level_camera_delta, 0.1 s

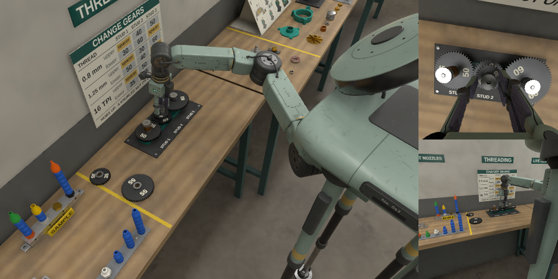R -192 922 970, -12 99 5, 39 0 92, 42. Base. Camera 1015, 0 76 65, 100 0 0

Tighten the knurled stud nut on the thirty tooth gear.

R501501500498469492497 B500500500
